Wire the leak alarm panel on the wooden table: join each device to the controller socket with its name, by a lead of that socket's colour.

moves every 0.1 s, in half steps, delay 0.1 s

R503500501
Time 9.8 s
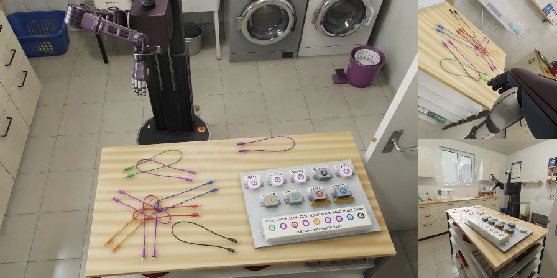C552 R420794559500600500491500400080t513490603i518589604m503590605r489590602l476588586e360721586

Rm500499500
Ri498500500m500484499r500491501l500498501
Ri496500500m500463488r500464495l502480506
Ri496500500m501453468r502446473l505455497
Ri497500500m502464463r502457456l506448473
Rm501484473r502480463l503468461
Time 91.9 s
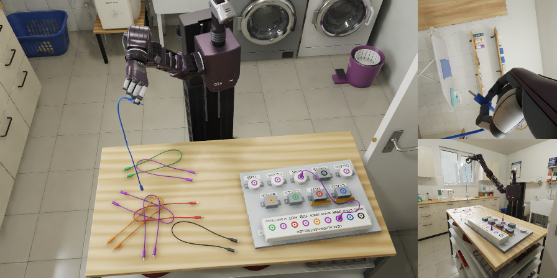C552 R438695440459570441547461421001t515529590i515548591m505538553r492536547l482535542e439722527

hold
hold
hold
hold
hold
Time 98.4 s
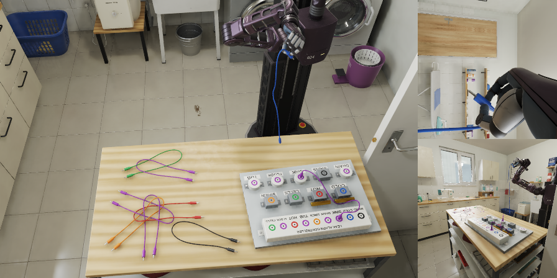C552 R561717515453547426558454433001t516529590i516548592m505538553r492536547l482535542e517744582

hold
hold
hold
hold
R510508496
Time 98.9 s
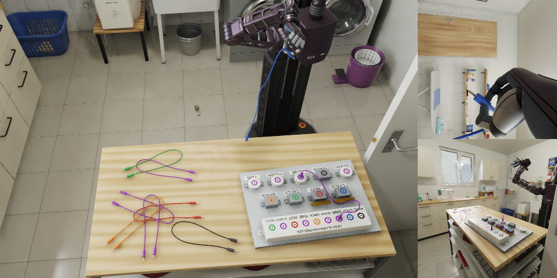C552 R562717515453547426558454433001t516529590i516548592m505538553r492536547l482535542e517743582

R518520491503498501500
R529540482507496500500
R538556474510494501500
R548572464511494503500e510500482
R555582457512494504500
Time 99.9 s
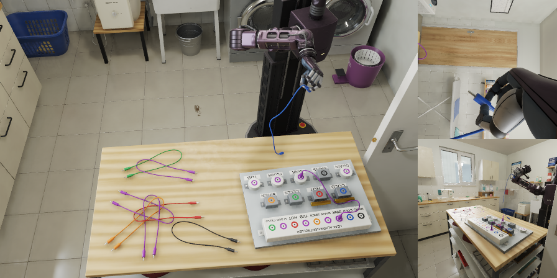C552 R581747498455557431566469432001t515529590i516548592m505538553r492536547l482535542e524743572

R557584444514492508500t502514493i502487491e547494457
R559584443512492509500t502515492i502485490e552498454
R560582445510492508500t502516491i503485489e555504452
R560582445508492509500
R562580443506492510500
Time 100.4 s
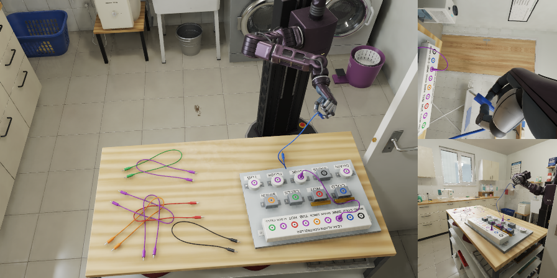C552 R595768484455561434572481433001t516529590i515548591m505538553r492536547l482535542e537742560

R560578442504490510500
R562576441499490510500e562544448
R562576441497490511500
R564576440496490512500
R565574441493488511500
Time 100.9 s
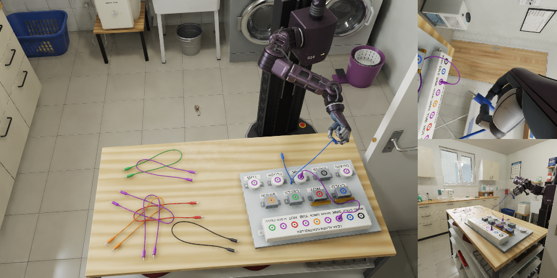C552 R610788468455558432578489439001t516529590i515548591m505538553r492536547l482535542e553750547

R562574443493488511500
R556578447493490511500
R551580453493490511500
R539580464494490509500e558560483
R528578476493492507500e547558488
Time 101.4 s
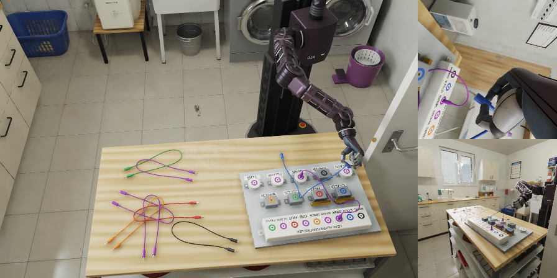C552 R624808454456551426584495446001t516530590i515548591m505538553r492536547l482535542e572764539

R514572489493494504500e528552492
R508568498495496503500
R503556501t501511495i503489493
R502546503t500506498i501493496
R501530502
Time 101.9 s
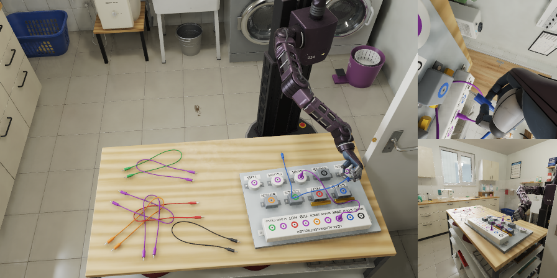C552 R627825452457547423586496449001t516529590i515548591m505538553r492536547l482535542e579776537

R501518502
R501508502t500507497
hold
R500498504
hold
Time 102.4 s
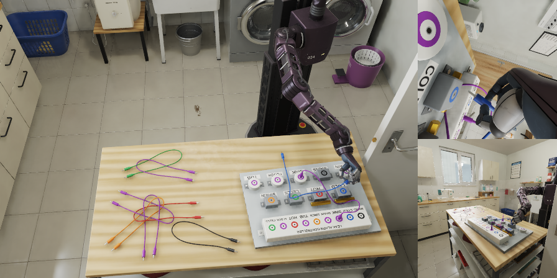C552 R627829451457547423586496449001t515529591i515548592m505538553r492536547l482535542e580780537

hold
R500504496497500507500
R495510489495500515500
R495516484493500523500
R495518484492500526500e528526504
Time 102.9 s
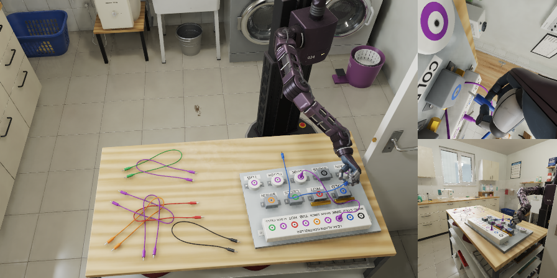C552 R626830450454542422586500449001t515529591i515548592m505538553r492536547l482535542e581781537

R496516490494500518500e520526502
R498512497498500508500e510520501
R500504500
hold
hold
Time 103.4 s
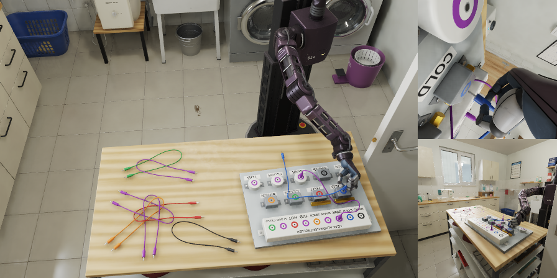C552 R625834448450535421586508449001t515529591i515548592m505538553r492536547l482535542e585786538

hold
hold
hold
R499496503
R498496504
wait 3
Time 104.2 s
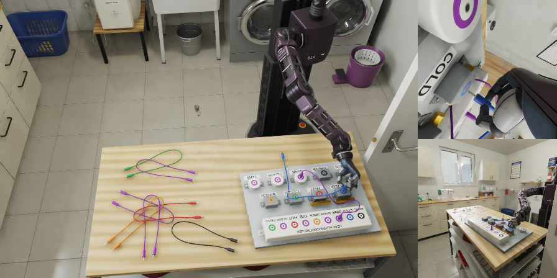C552 R625833448450535421586508449001t515529591i515548592m505538553r492536547l482535542e585785538

R501498502499500498500
R501500502497500495500
R500500500496500493500
R500500500496500493500
hold
hold
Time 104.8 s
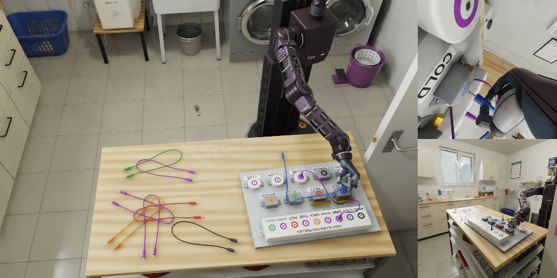C552 R625834447451535420586503449001t515529591i515548592m505538553r492536547l482535542e584786538

hold
hold
hold
R502502503
R502504503
R502506503499500498500
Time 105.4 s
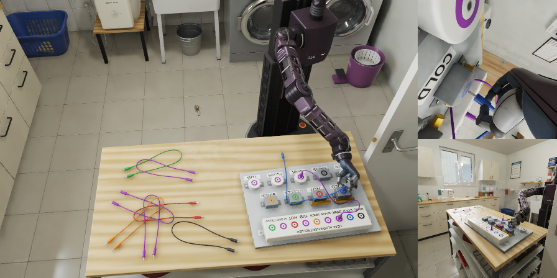C552 R625834447452535420586503449001t515529591i515548592m505538553r492536547l482535542e584787538

R502506503
R500504504
R502502503
hold
hold
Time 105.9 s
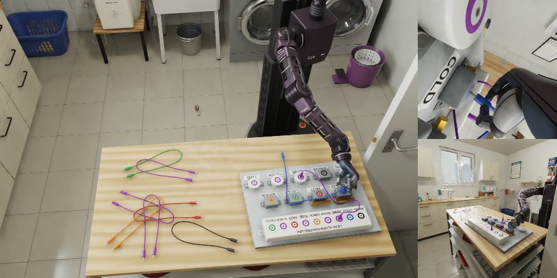C552 R625835447452535420586502449001t515529591i515548592m505538553r492536547l482535542e584788538

hold
R501500506
R504500510
R505500511t501508496
R505502509t501510495i502490494
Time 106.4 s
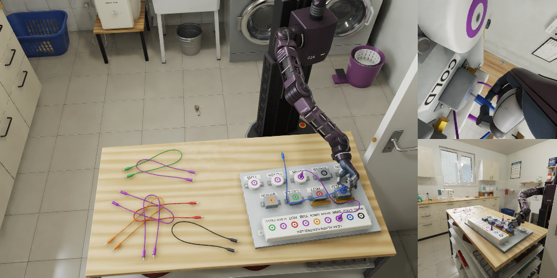C552 R625836448452535420586502449001t515529590i515548592m505538553r492536547l482535542e584788538

R504502507t502511494i503489493
Rt502513493i503487492
Rt502514492i503486491
Rt502516491i503485490
hold
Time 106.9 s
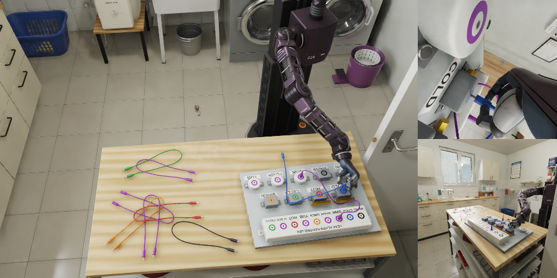C552 R626836449452535420586502449001t515529590i515548592m505538553r492536547l482535542e584788538

R501500502
R501502502i503484489
R501504502
R501504502
R501506502
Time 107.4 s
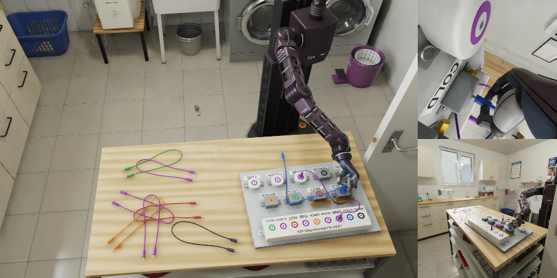C552 R626837449452535420586502449001t515530590i515548592m505538553r492536547l482535542e584789538

R502508503
R502508503
hold
hold
hold
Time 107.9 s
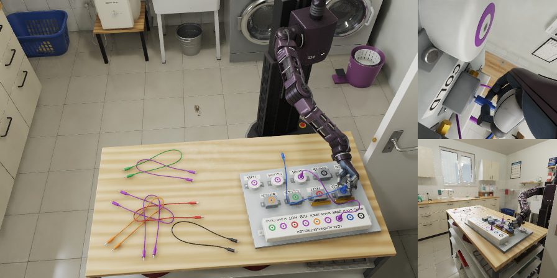C552 R626837449452535420586502449000t514530590i515548592m505538553r492536547l482535542e585790538

hold
R501502502t502508496i502491495
R501500502t500501500i500499500
Rt500498500i500502500
R499498503t500496500i499504500
R500490500t500496500i499505500
R502480499
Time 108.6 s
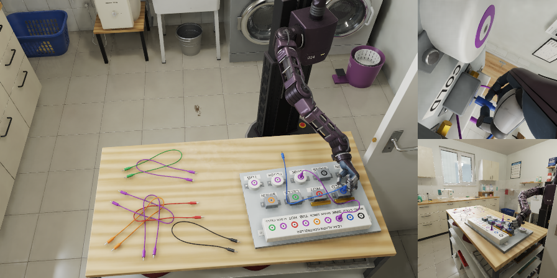C552 R626837449452535420586502449005t514527590i515551592m505538553r492536547l482535542e585789538

R503476501t500499500m500499504r500499503l500498502
R503478501m500500505l500498504
R503484501t501500500i500501499m500500505r500498506l500499503
Rm500500505r500499504l501500505
Rm500499504
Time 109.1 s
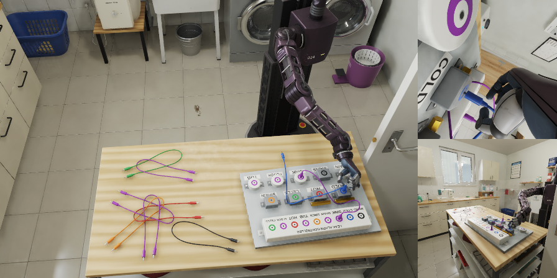C552 R626833448452535420586502449008t514525591i515554592m505537558r492534551l482533546e584787538

Rm500499504r500500502
Rm500500502
R501500502t500505500i501495500r500500503l500500501
R499500498499500503500t500504500r500500502
R499500498
Rt500497500i500495500
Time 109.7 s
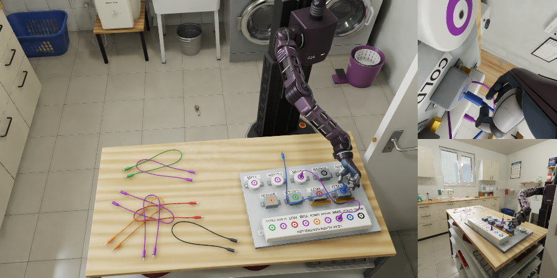C552 R626833448452535420586502449003t515528591i515551591m505537562r492534555l482533550e584787538

Ri500495500
Ri500495500
Ri501495500
Ri501495500
Rt500501500i500499500
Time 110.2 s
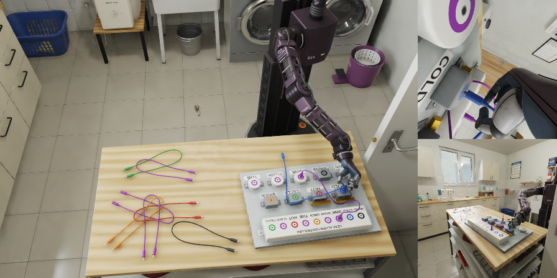C552 R626833447452535420586503449003t515525591i516545592m505537562r492534555l482533550e585787538

Rt500506498i500497497m500500499r500500499
Rt501512494i502492493m500500497r500500498l500500498
Rt502518491i503486490r500500497
R503498505m500500497l501500498
R502500508m500500497r500500498l501500498
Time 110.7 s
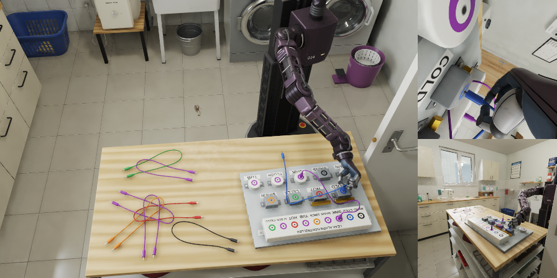C552 R626833447452535420586503449000t515529589i516542590m506537560r492534554l482533548e585787538

R501506506t502516491i503486490r500500498
R500510504t502517491i503485489m500500497r500500498l500500498
R501516502t503518490i504484488r500500498l500500498
R501520502m500500498r500500498
Rm500500498r500500498l500500498
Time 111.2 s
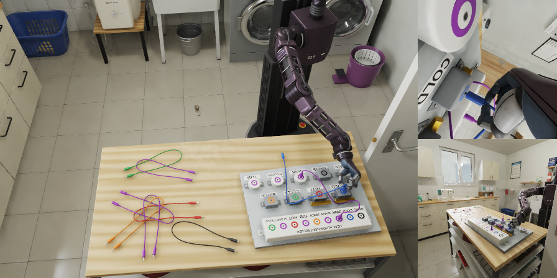C552 R626834448452534420586502449000t514530590i516542591m506537556r492534551l482533546e585788538

Rm500500498r500501498l500501498
hold
hold
R501504502t503516491i503486490m500501500
R501498502t502507496i501497496m500500502r500500503l501499502
R501496502t501496500i499509500m500499506r499501505l500499505
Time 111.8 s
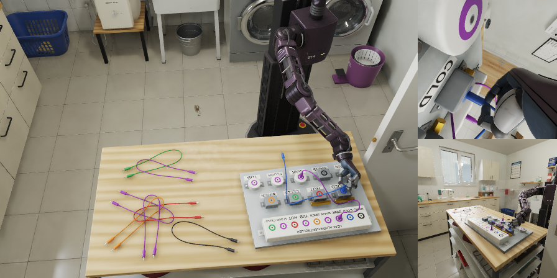C552 R626835448452535420586502449000t514530590i516542591m506537553r492534548l482534543e585789538

Rt501492502i498514501m500499508r500499506l500499504
R505496509500500500500t500491502i498514501
R510492517t500494501i499508501m499501504r500499503l500500501
R516486530t500498499i500502500l500500501e496476498
R522482540t500500499m500500501e492474498
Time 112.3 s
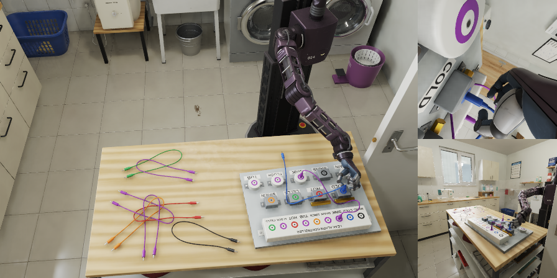C552 R627834449452535420586503449013t514521591i514557591m505536562r492533555l482533548e584787538

R525474545t500501500l500500501e492468498
R523464542l500500501e493468497
R520442532l500500501e489460497
R514426522e490452499
R508416514
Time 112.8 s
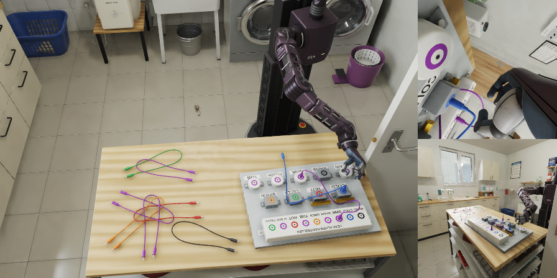C552 R632826458452535420586502449012t514522591i515557591m505536563r492533556l482533549e582779537

R504414507
R502430503
R502452503
R501476502
hold
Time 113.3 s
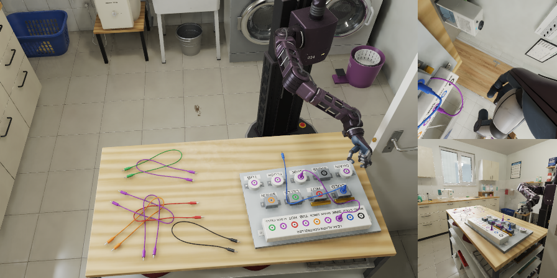C552 R633809460452535420586503449012t514522591i515557591m505536563r492533556l482533549e579769538

hold
hold
B501499500
R502498503 B504492500
B511479500
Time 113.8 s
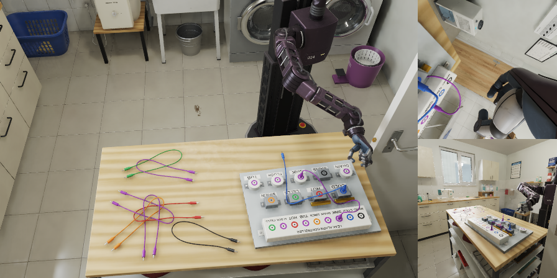C552 R633808459452535420586503449012t514522591i515557591m505536563r492533556l482533549e579768538

B519466500
R491504494 B524457500
B525454500
B523459500
B518469500
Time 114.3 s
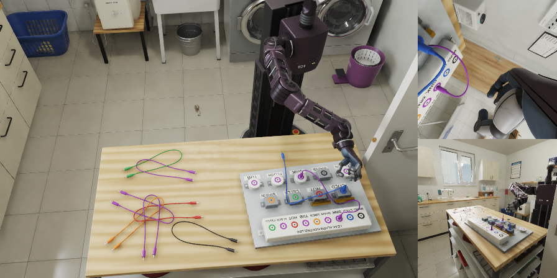C552 R617809442452535420586503449012t514522591i515557591m505536563r492533556l482533549e566768523

B510482500
hold
hold
hold
hold
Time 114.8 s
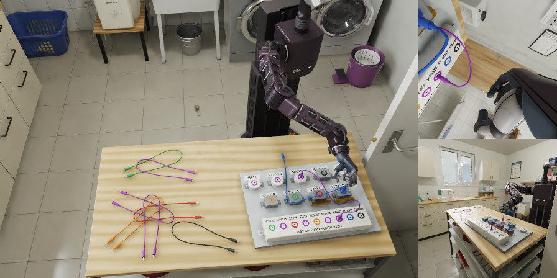C552 R613808438452535420586503449012t514522591i515557591m505536563r492533556l482533549e559768515

hold
hold
hold
hold
R496498512
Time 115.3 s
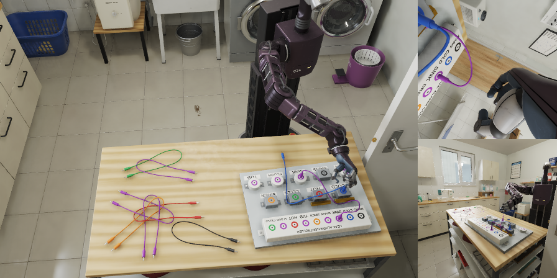C552 R613808437452535420586503449012t514522591i515557591m505536563r492533556l482533549e559768515

R489498523502500499500
R476496538508498498500
R469492552514496496500
R462492563522494494500
R455494572529492494500e420466519
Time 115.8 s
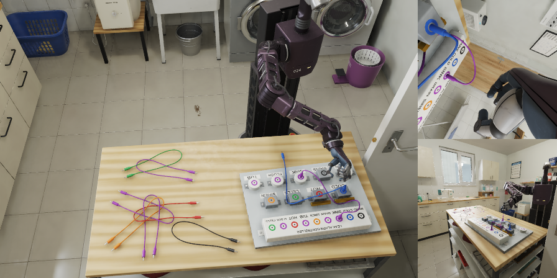C552 R608808445454541421587504451012t514522591i515557591m505536563r492533556l482533549e551766516

R451494573535490492500e419466524
R451496573537490491500e419470529
R452496571538490489500e421476532
R452496571538490489500
R452496571539490490500
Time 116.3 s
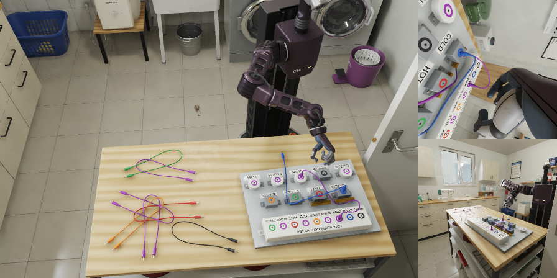C552 R596807462465565433592510461012t514522591i515557591m505536563r492533556l482533549e532759522

R452498571539490490500
R451498570539490490500
R451498570539490490500
R451496570539488490500
R453498569539488490500
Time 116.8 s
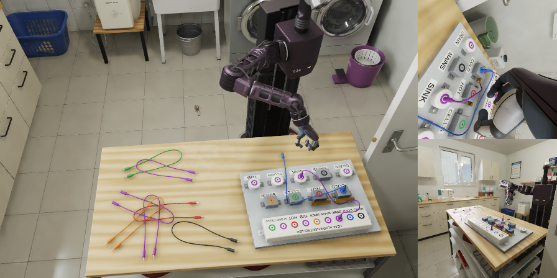C552 R584808480476586455595512473012t514522591i515557591m505536563r492533556l482533549e514758531

R456502567539490490500
R459508560539490490500
R467522549539490490500
R474538535539490490500e479520515
R484558519537490491500
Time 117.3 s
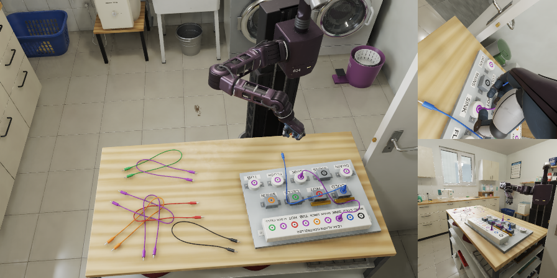C552 R574811495487598483598511486012t514522591i515557591m505536563r492533556l482533549e502764540

R491570505536490490500
R498580497536490490500
R500584496536490490500
R501584497534490491500
R501582497533490492500
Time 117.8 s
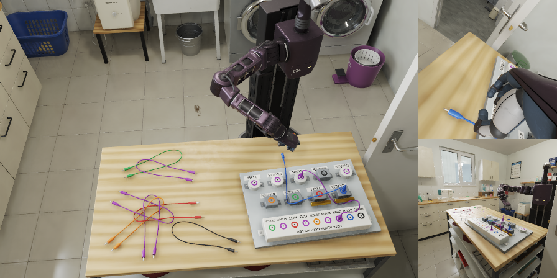C552 R573829497496599513600505497012t514522591i515557591m505536563r492533556l482533549e505771536

R501570497525492494500e533534470
R502558499517494497500e527524479
R500538500508498498500
R501524502504500500500
R501510502
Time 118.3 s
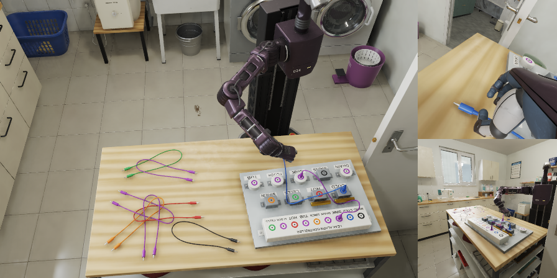C552 R573844497499596529600500502012t514522591i515557591m505536563r492533556l482533549e512778529

R501502502500500500500
hold
hold
R501506506500498500500
R503514512500496500500t500503499i500496499m500500499r500500499
R503524520503494501500t500501500i500499500r500501500
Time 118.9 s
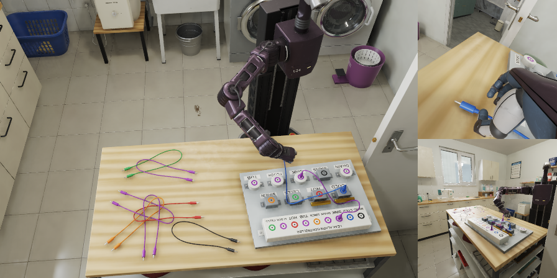C552 R573846497499595530600500503012t514522591i515557591m505536563r492533556l482533549e512779529

R502532522503494501500t500505498i500496498r500500499
R503534520503494501500t500499500i500500501r500500501
R503532512t500503499i500496499r500500499
R501524506t500499501i500501501m500500501r500500501
R501516502t500499501
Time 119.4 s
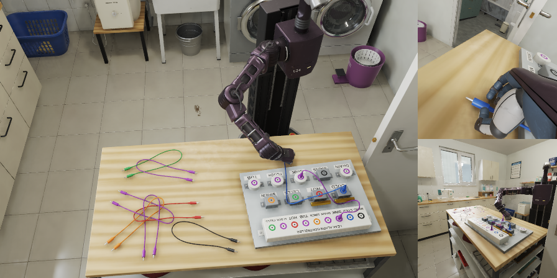C552 R573853501498595532600500507007t514525590i515553591m505536562r492534555l482533550e513783528

hold
hold
hold
Rt500505500i500495500
hold
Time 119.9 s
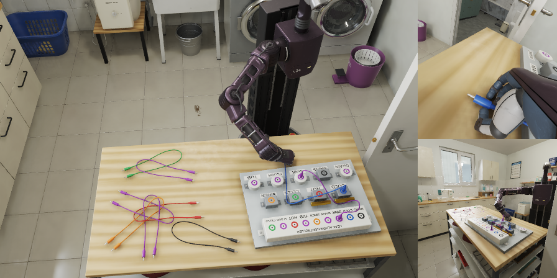C552 R573855501498595532600500507009t514524591i515555591m505536563r492534556l482533550e514784528

Ri500495500
Ri500495500
Rt500498499i500498499r500500499
Rt501504497i501494497m500500498r500500498l501500499
Rt501509495i502490494m500500497r500500497l501500498
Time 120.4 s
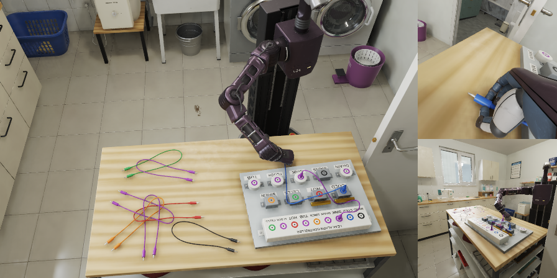C552 R573855501498595532600500507003t514527591i515549592m506536563r492534556l482533550e514784528

Rt501512494i502489494
Rm500500497r500500497l501500498
Ri502490495m500500497l500500498
Rr500500498
Rm500500497r500500498l500500498
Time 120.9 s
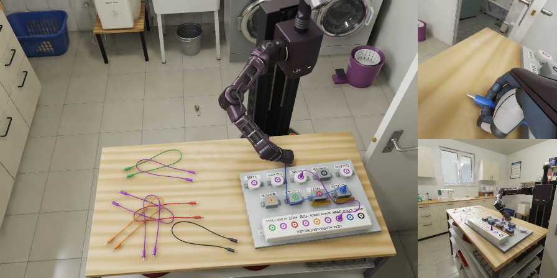C552 R573855501498595532600500507001t514529589i516547591m506536558r492533552l482533546e514784528

hold
Rt502511496i502489494m500500497r500500498l500501498
hold
hold
R502500503t502511495m500501499r500501499l500501499
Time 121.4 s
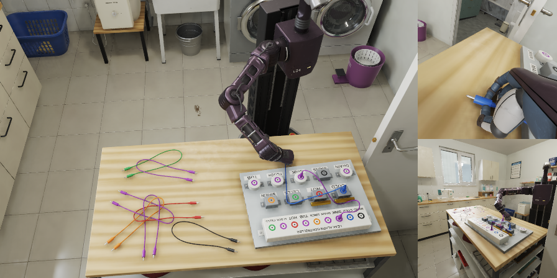C552 R573855501498595532600500507000t514529590i517547592m506536554r492533549l482534544e514784528

hold
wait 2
R501488502t503514492i502485490r500501499
R501474502497502499500t503515492
R503452501493506500500t503516492i503484490e480470513
R504436502488510500500i503484490r499501499e469462522
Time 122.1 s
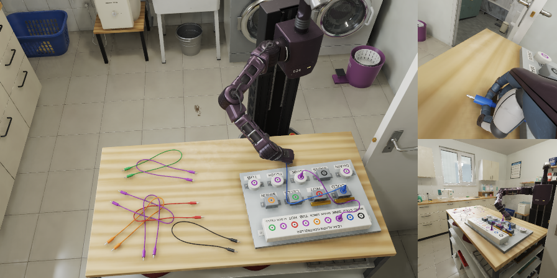C552 R573853501498595531600500507000t514529589i516547591m506537553r492535548l482535543e513783529

R506418501481516500500
R506408501474520500500
R507404500471524499500
R507406500471526502500e461464543
R509406499471526502500e469466538
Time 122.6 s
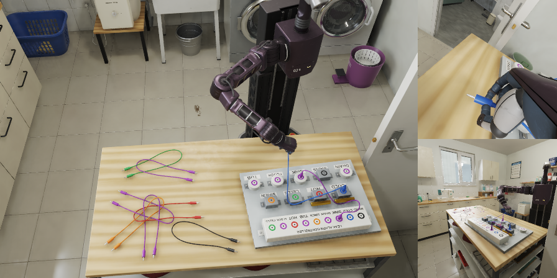C552 R574834500501599514600500493000t514530589i516547592m506537553r491536547l482535543e504774537

R512406500469524503500
R512404500470524504500
R509408499470526504500
R509418499473524505500t502515492i503484488
R509432499477520505500
